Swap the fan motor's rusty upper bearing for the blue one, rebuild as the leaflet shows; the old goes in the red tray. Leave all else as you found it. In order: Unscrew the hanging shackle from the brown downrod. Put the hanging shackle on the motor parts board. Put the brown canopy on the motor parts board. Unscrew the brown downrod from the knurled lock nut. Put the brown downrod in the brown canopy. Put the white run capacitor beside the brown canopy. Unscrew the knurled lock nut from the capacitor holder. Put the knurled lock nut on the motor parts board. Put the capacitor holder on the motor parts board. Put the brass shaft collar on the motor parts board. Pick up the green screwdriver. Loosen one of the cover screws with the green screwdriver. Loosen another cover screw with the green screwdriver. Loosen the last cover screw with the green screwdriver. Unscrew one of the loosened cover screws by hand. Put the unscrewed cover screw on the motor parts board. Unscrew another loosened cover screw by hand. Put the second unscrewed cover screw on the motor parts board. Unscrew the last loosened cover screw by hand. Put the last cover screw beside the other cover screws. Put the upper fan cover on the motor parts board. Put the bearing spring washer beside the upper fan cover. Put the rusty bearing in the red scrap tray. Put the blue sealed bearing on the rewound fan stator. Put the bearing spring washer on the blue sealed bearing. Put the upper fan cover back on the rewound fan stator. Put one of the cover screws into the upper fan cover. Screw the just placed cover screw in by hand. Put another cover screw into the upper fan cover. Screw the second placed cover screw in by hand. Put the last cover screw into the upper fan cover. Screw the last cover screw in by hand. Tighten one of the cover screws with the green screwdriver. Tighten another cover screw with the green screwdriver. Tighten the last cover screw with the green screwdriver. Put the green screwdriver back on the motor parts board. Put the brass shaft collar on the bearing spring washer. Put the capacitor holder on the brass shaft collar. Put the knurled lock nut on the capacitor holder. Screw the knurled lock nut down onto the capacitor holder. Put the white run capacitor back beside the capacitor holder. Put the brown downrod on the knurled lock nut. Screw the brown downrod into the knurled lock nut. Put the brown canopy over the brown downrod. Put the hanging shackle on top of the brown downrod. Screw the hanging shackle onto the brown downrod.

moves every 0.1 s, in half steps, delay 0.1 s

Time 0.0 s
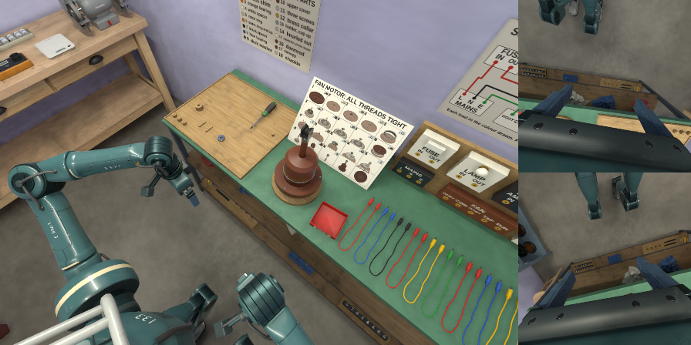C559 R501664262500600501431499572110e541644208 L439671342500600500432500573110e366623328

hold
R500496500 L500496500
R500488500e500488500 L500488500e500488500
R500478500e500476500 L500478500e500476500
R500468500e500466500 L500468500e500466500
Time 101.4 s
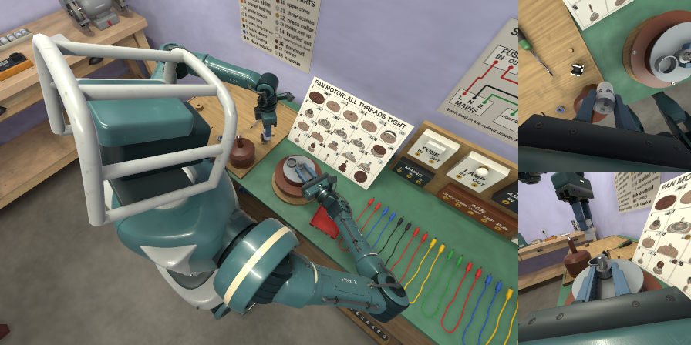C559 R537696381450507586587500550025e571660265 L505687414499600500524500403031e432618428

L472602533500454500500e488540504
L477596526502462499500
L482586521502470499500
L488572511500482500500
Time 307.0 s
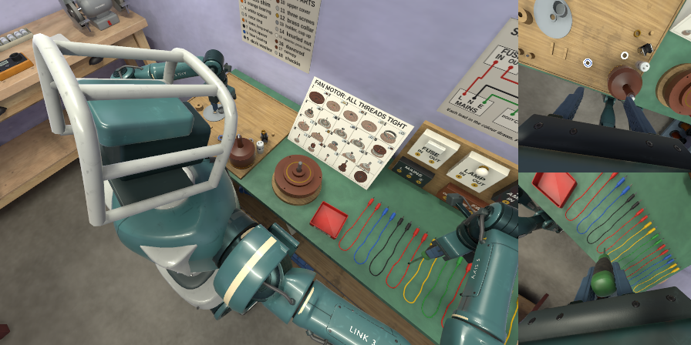C559 R614664292500600501594499534029e568619233 L469671425499600501582501443072e399633427

L592502440499504498500
L594502439499506498500e607502509
L592506438500506500500e604482504
L592514438500506500500e600486497
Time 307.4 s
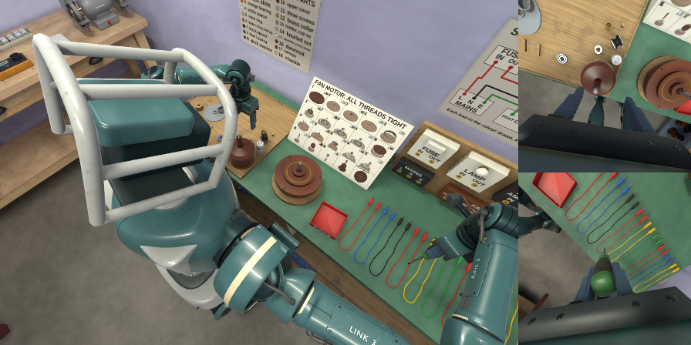C559 R614664292500600501594499534029e568619233 L492672410499600500580501440072e422633429

L588522440
L588528440499504498500
L591532441499506498500
L591532441499506498500
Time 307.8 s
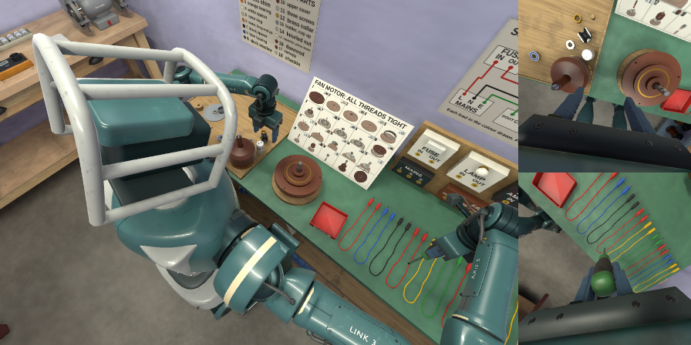C559 R614664292500600501594499534029e568619233 L509676398499600500578501438072e443634425

L591532441500506500500
L588532440
L584530444501504497500
L565524456501504497500
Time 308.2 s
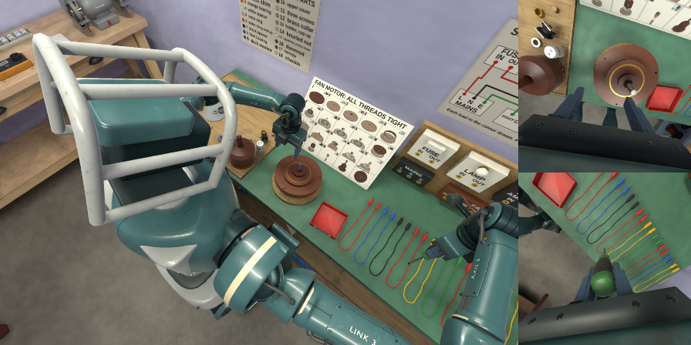C559 R614664292500600501594499534029e568619233 L531684384499600500576501434072e463637414

L544516472
L520508487499502498500
hold
hold
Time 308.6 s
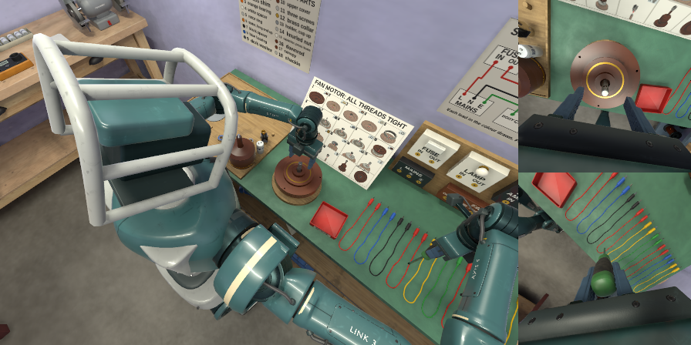C559 R614664292500600501594500534029e568619233 L537686380499600500575500433072e468638410

hold
hold
L501508502
L501522502
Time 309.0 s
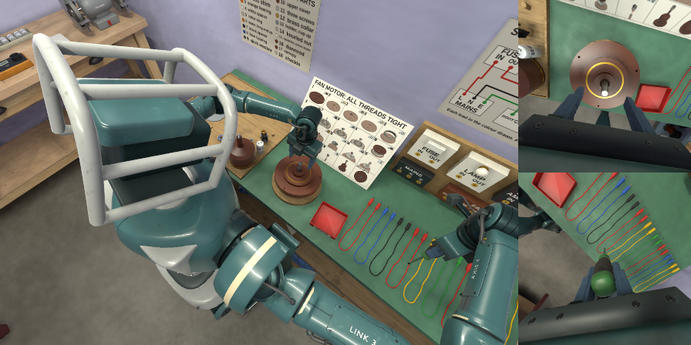C559 R614664292500600501594500534029e568619233 L537687380500600500574500433072e468638410

L501544502
L500560500
L499568498
L500562500
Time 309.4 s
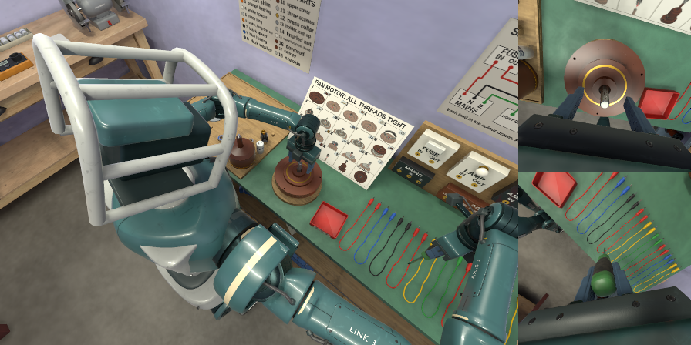C559 R614664292500600501594499534029e568619233 L537700380499600500575500433072e467643409

L500544500
L500524500
L500510500
hold
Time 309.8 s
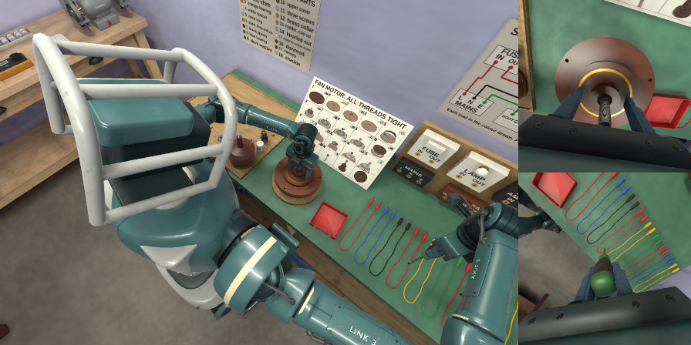C559 R614664292500600501594500534029e568619233 L537705381499600500575500433072e467646408

hold
L500500500500500500468
hold
hold
hold
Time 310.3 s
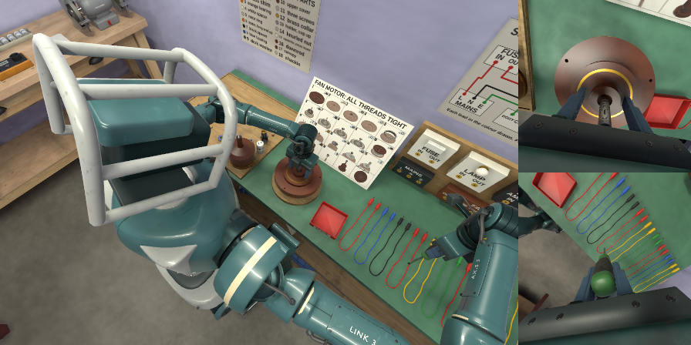C559 R614664292500600501594500534029e568619233 L537705381499600500575500433052e467646408

hold
hold
L500498500
L500492500
L500482500
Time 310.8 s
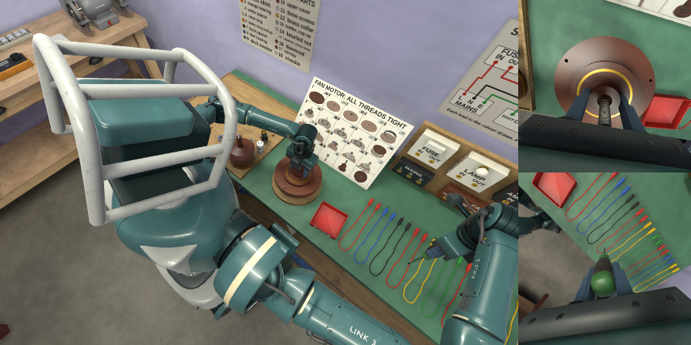C559 R614664292500600501594500534029e568619233 L537705381499600500575500433050e467646408

L500462500
L500446500
L500430500
L500424500
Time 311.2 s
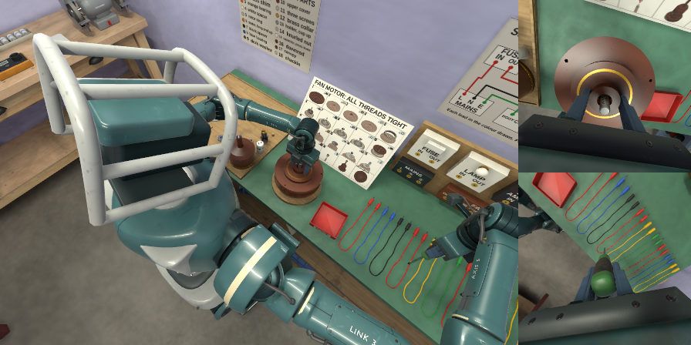C559 R614664292500600501594500534029e568619233 L537693381500600500574500433050e468641410

L500424500
L500428500
L500442500
L500462500
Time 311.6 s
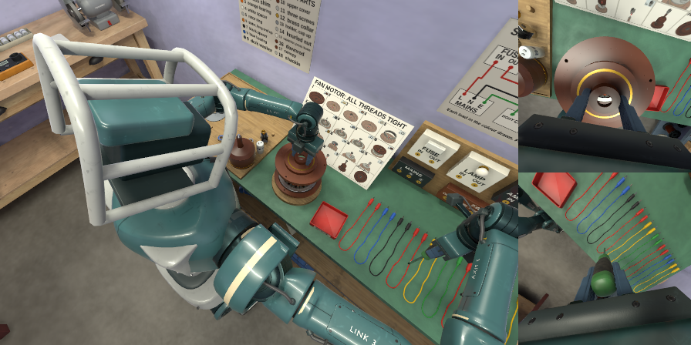C559 R614664292500600501594500534029e568619233 L537679381500600500574500433050e468634411

L500480500
hold
hold
hold
L491494514
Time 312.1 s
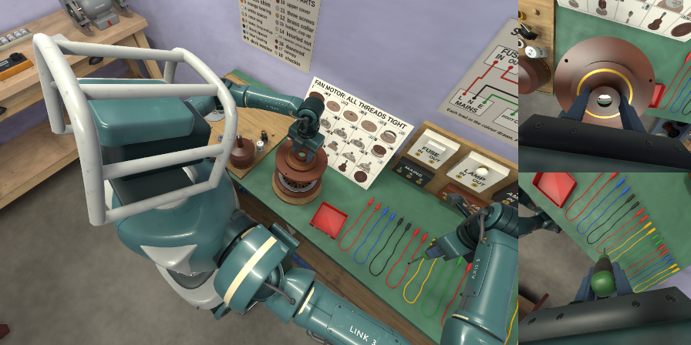C559 R614664292500600501594500534029e568619233 L537678381499600500574500433050e469633411

L481488533
L464482560500502500500
L453476577500504500500
L445474588500504500500
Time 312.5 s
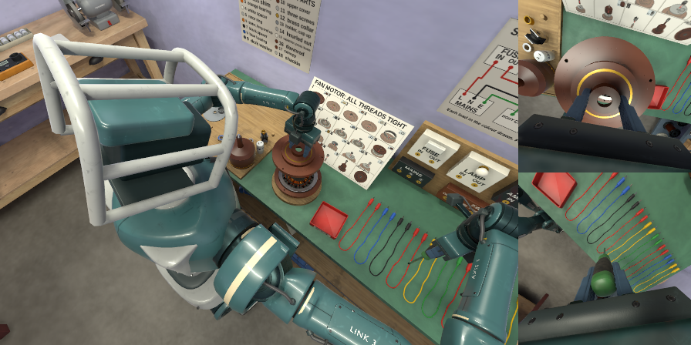C559 R614664292500600501594500534029e568619233 L531676390500600500574500432050e460632417

L445474588500504500500
L443478589500504500500
L446484590500504500500
L444492591501504502500
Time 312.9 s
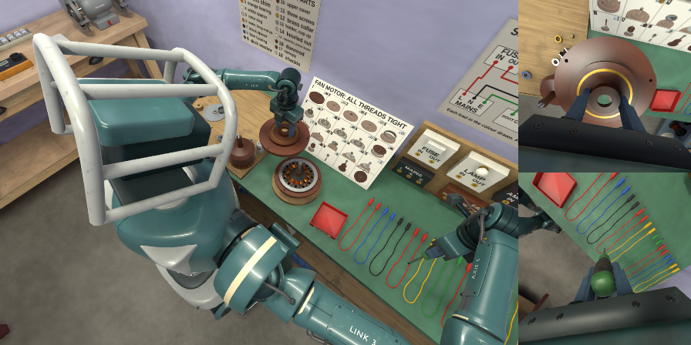C559 R614664292500600501594500534029e568619233 L518671411500600499571499429050e445630425

L443494594501504502500
L444496591500504500500
L444498591500504500500
L443500589
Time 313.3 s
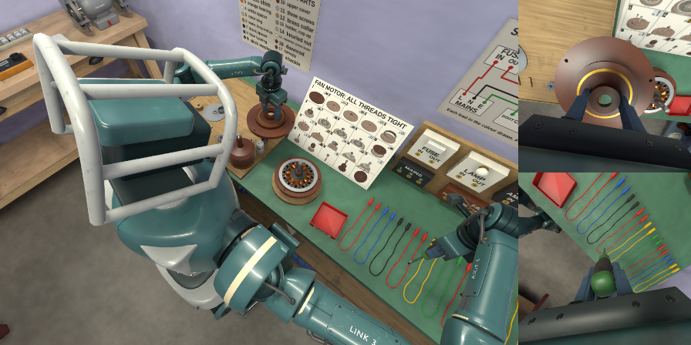C559 R614664292500600501594500534029e568619233 L507671428500600499569500427050e432629428

L445506588500504500500
L450526581
L458548570502504499500
L460568562503504501500
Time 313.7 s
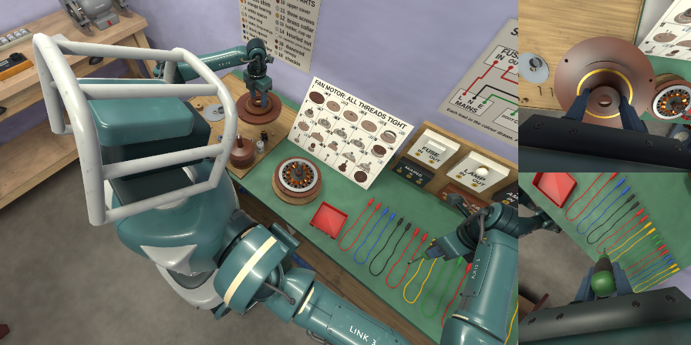C559 R614664292500600501594499534029e568619233 L495677448500600499566499425050e422631429

R500500500 L463576558501504502500
L465578557500504500500
L463580558500504500500
L463582558500504500500
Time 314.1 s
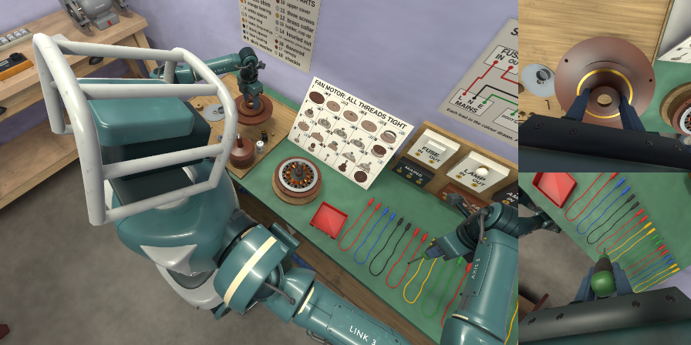C559 R614664292500600501594500534029e568619233 L486694461500600499564499423050e419637429

L467580554
L472576546502502499500
L478572535503502501500
L487562518501502502500
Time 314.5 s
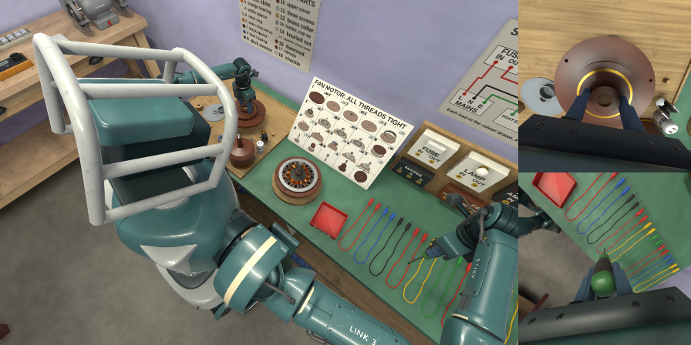C559 R614664292500600501594500534029e568619233 L481710471500600499563499422050e421643427

L498548505
L502528499
L502512499
L500502500
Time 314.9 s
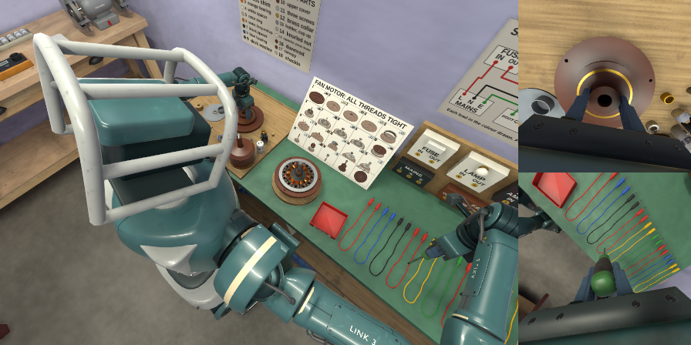C559 R614664292500600501594500534029e568619233 L480719472499600499562500421050e423646426

hold
hold
L500504500500500500521
hold
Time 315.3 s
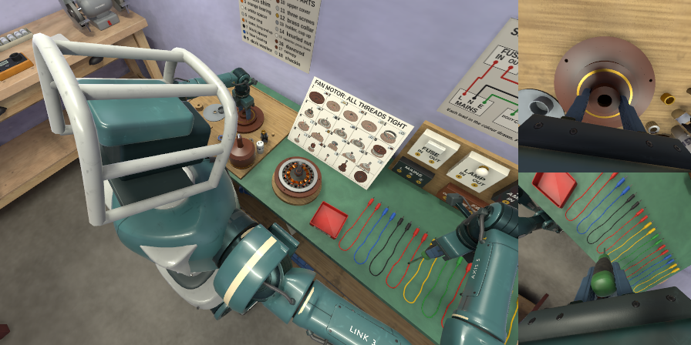C559 R614664292500600501594499534029e568619233 L480719472500600499562499422055e423647426

hold
hold
hold
hold
L500492500
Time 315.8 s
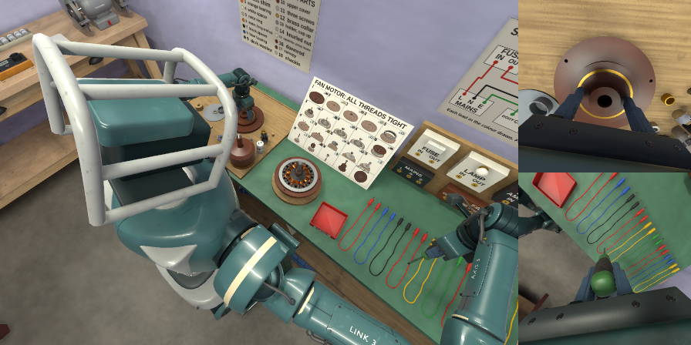C559 R614664292500600501594500534029e568619233 L480719472500600499562499422071e423647426

L500478500
L502466499
L503462496
L509458484500500500460
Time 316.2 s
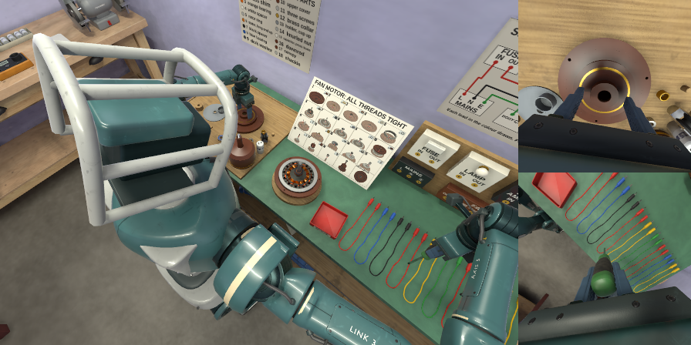C559 R614664292500600501594500534029e568619233 L480713472500600499562500421071e422644427

L519450467500498500460
L529440453500496500460
L537432442500496500468
L539424436500496500500
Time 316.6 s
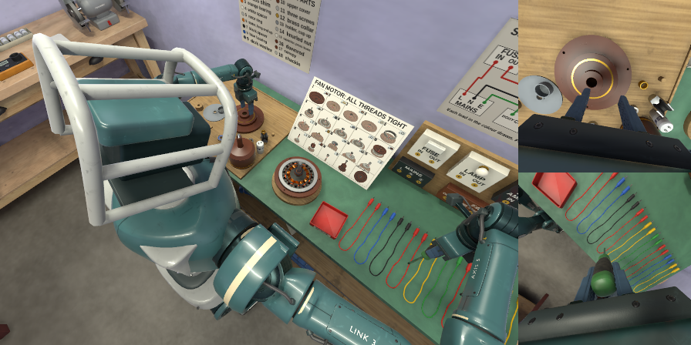C559 R614664292500600501594500534029e568619233 L487699461500600500564500423037e419640428

L539424436500496500500
L539426436498496501500
L540430436498496501500
L544442429498496501500
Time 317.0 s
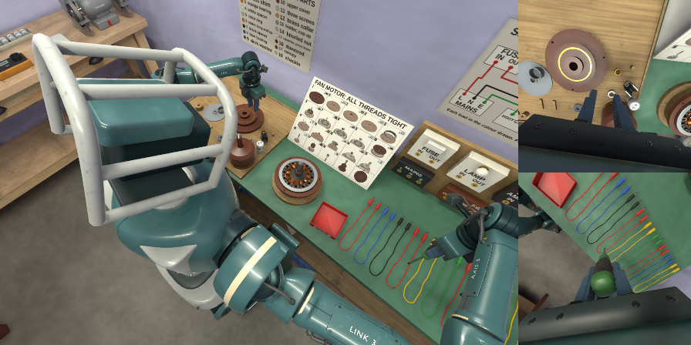C559 R614664292500600501594500534029e568619233 L495683447500600500566500425028e422635429

L547464423500496500500
L553482416499496498500
L555494412497496499500
L556498409498496501500
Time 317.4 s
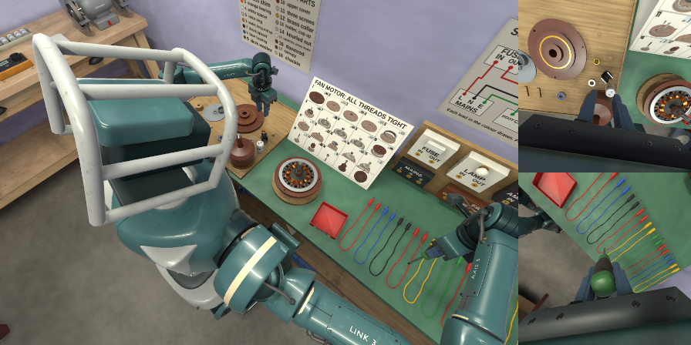C559 R614664292500600501594499534029e568619233 L505679431500600500568500427028e431634428

L554500410500496500500
L556500409500496500500
L555502407500496500500
L556500409500496500500
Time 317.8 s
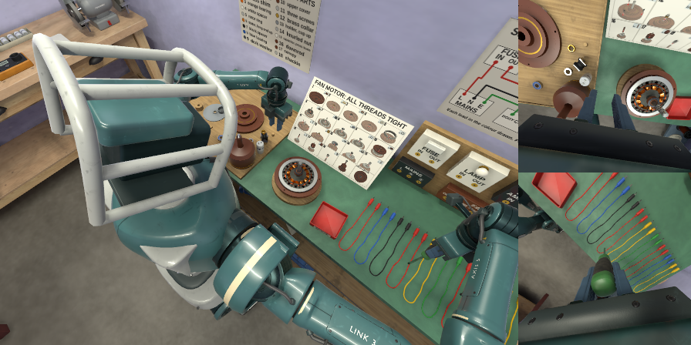C559 R614664292500600501594499534029e568619233 L519679409499600500571501429028e445635424

L554500410499496498500e566498472
L554500410499496498500e566496467
L556500409500496500500
L553506417500496500500
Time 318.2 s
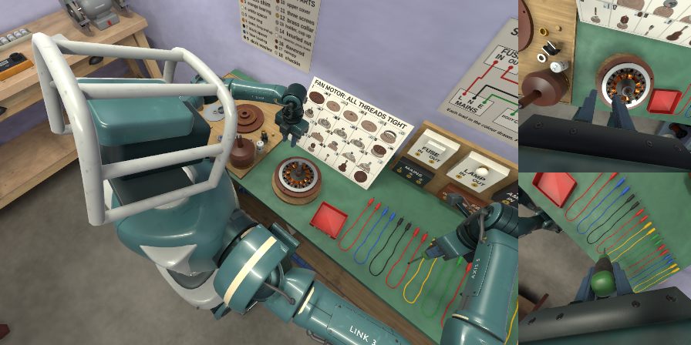C559 R614664292500600501594499534029e568618233 L530679392499600500573500431028e460635417

L545520426500496500500
L529530448
L515534476499498498500
L505530493
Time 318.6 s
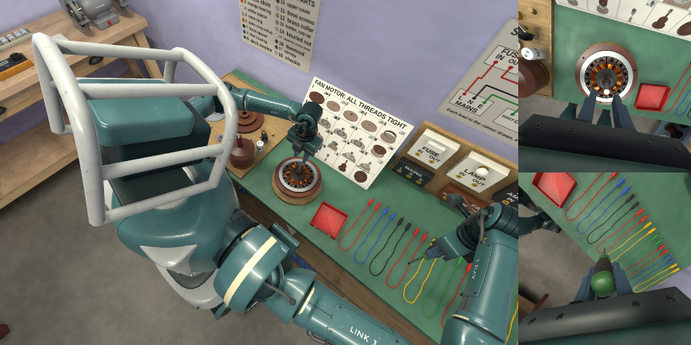C559 R614664292500600501594500534029e568618233 L537685381499600500574501433028e468637410

hold
hold
hold
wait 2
L500508500
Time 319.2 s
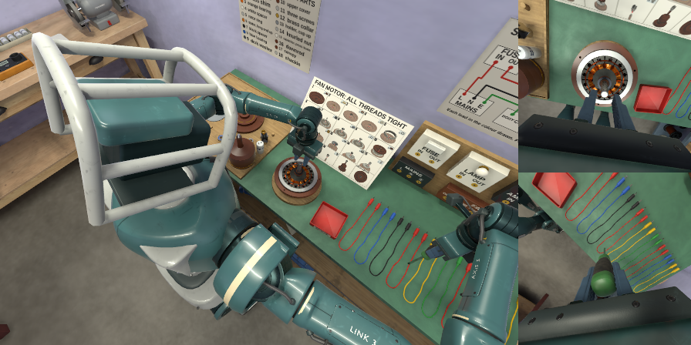C559 R614664292500600501594500534029e568618233 L537687380500600500574500433028e468638410

L500518500
L500534500
L499548498
L499556498
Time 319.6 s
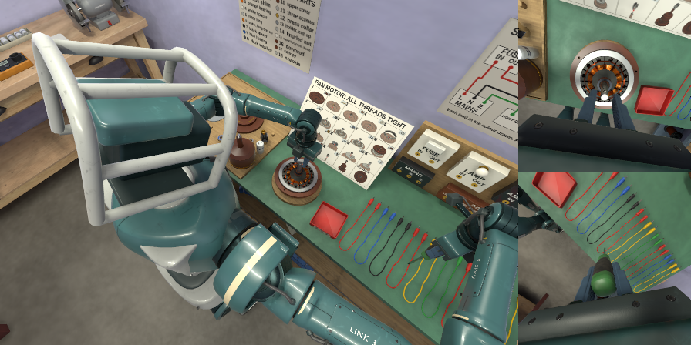C559 R614664292500600501594499534029e568618233 L537692380500600500574500433028e468642409

L502556499
L501542502
L500530500
L500516500
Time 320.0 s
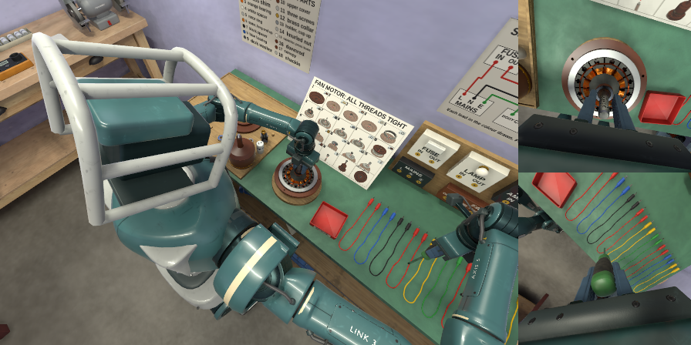C559 R614664292500600501594500534029e568618233 L537702380500600500574500433028e467646408

L500508500
L499506498
L501506497
L503506496
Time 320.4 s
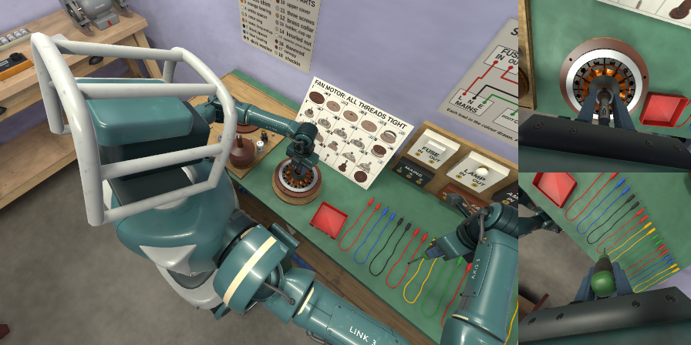C559 R614664292500600501594499534029e568618233 L537703380500600500574500433028e467646408

L504506495
L504506495
L504506495
L503504496
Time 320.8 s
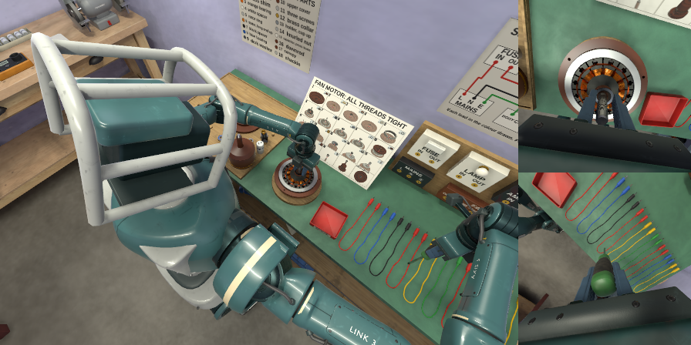C559 R614664292500600501594499534029e568618233 L538703380500600500574501433028e468646407

L501502497
L499498498
L499496498500500500510
hold
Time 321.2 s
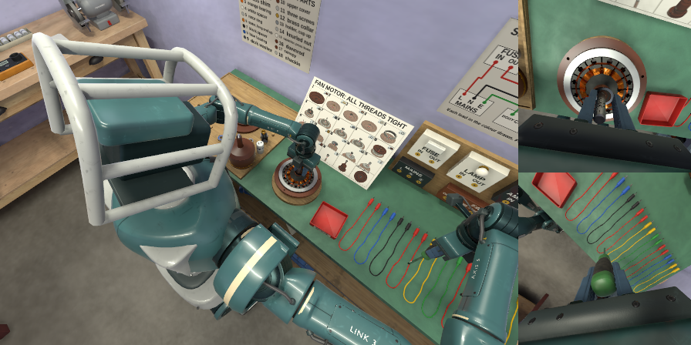C559 R614664292500600501594500534029e568618233 L538703379499600500574501433031e468646407

hold
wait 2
L501502502
hold
L500506500
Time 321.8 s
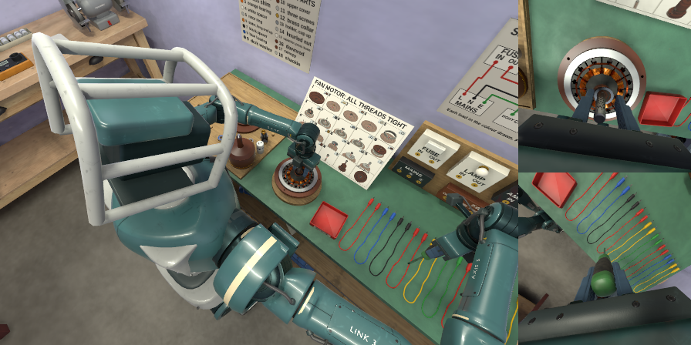C559 R614664292500600501594499534029e568618233 L538703380500600500574500433038e468646407

L499508498
hold
L500506500
hold
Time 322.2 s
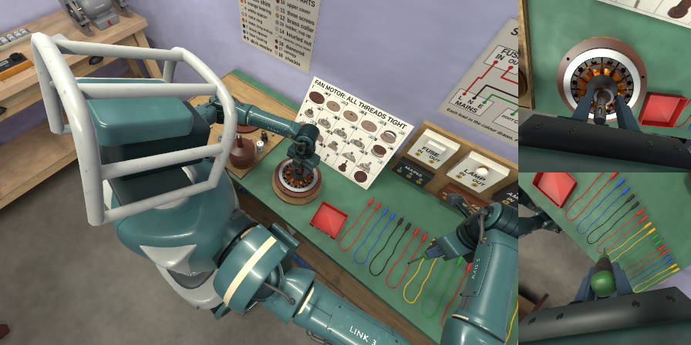C559 R614664292500600501594499534029e568618233 L538704380500600501574501433038e468646407

hold
L499504498498500501486
hold
hold
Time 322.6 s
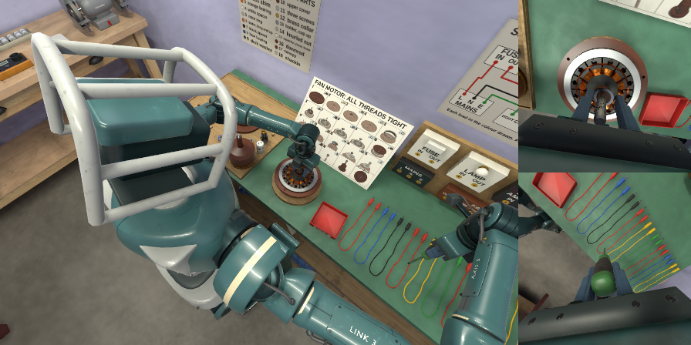C559 R614664292500600501594500534029e568618233 L538704380499600500574501433038e468646407

hold
hold
L501506497
hold
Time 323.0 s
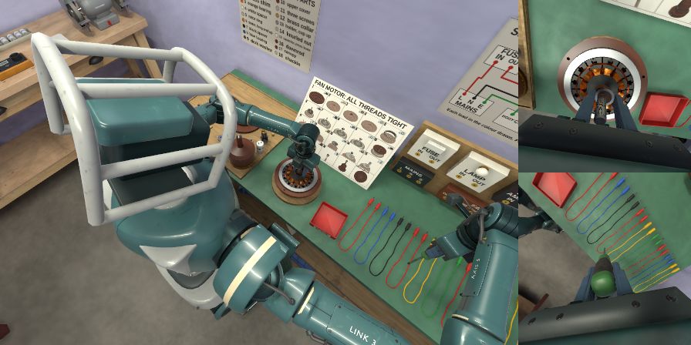C559 R614664292500600501594499534029e568618233 L538704379499600500574501433032e469646407

hold
L500502500499500498490
L500498500
L499490503
L497480504
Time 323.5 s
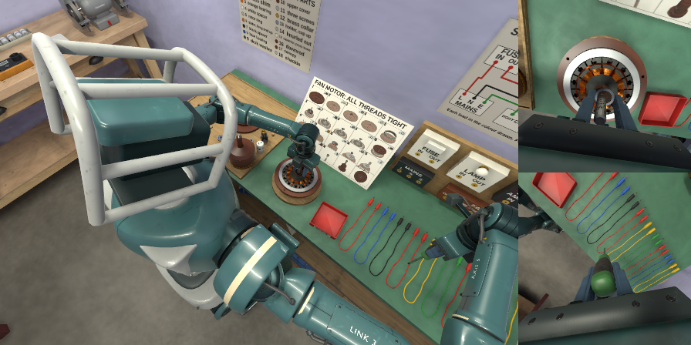C559 R614664292500600501594500534029e568618233 L538703380500600500574500433032e468646408

L496468505
L496456505
L496444502
L498438501
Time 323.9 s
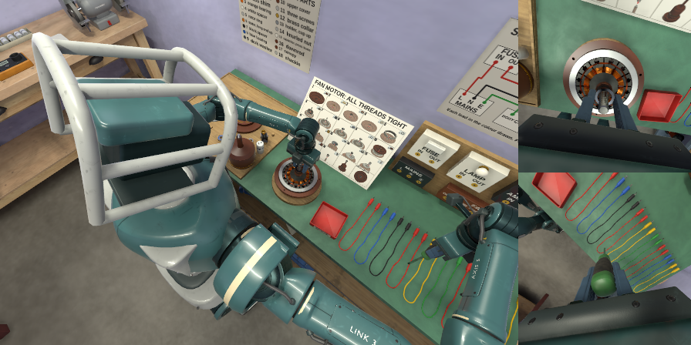C559 R614664292500600501594500534029e568618233 L537695380500600500574500433032e468642409

L500448500
L500464500
L499484498
L500496500
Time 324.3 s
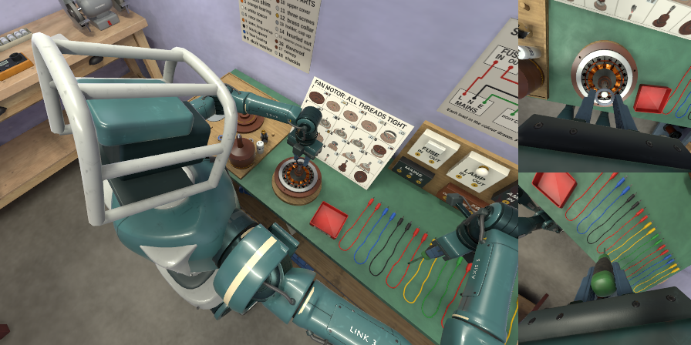C559 R614664292500600501594499534029e568618233 L537686380500600500574500433032e468638410

L500500500
hold
L498500501
L488496511500506500500
L473490526500514500500
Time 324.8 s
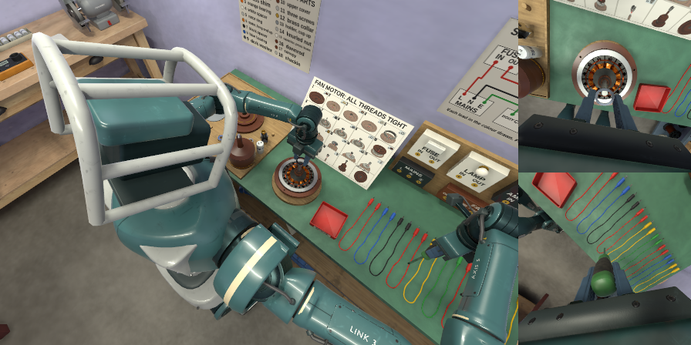C559 R614664292500600501594500534029e568618233 L536685381500600500573500432032e467637411

L452480546500524500500
L434474560500532500500
L424472570499536503500
L422476571499538503500
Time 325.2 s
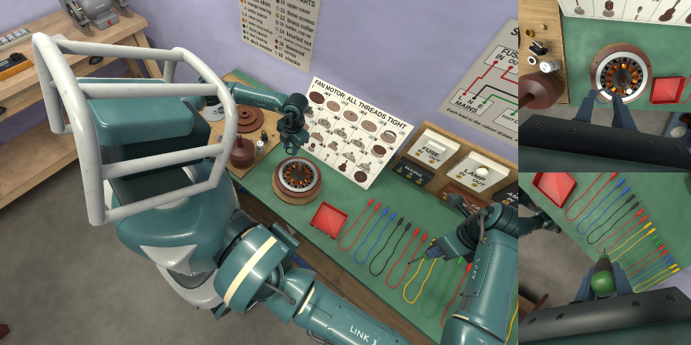C559 R614664292500600501594500534029e568618233 L521679395500600500554500416032e454635420

L422484571500538500500
L422492571500538500500
L420498572501538502500
L420500572501538502500
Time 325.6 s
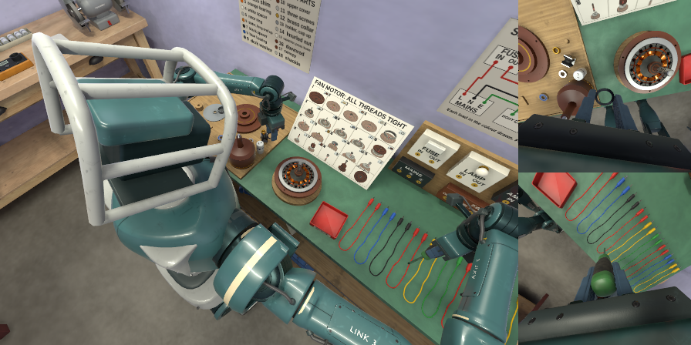C559 R614664292500600501594500534029e568618233 L504678410500600500528500404032e434633428

L419500574500538500500
L421500573498538501500
L421500573498538501500
L420502572501538502500
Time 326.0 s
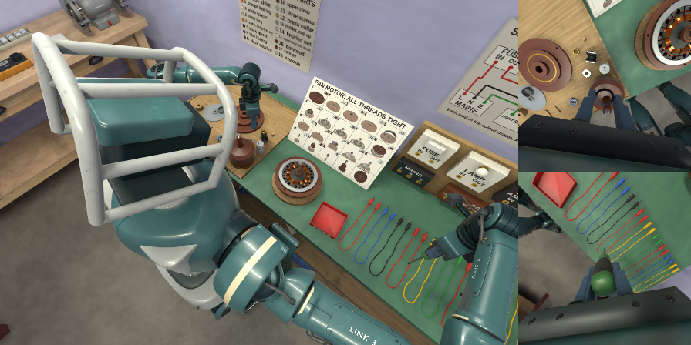C559 R614664292500600501594500534029e568618233 L489678424500600499503499400032e414632429

L422504571503540501500
L430512564500540500500
L450538547500538500500
L471568527500538500500
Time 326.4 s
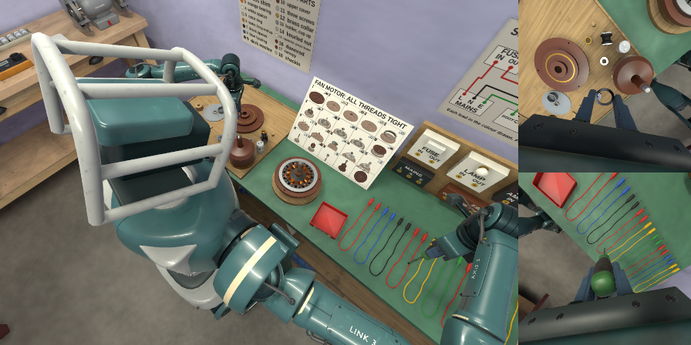C559 R614664292500600501594499534029e568618233 L474682437500600500475500403032e400632427

L488592511500538500500
L495604503500538500500
L500604500500538500500
L500606500502538499500
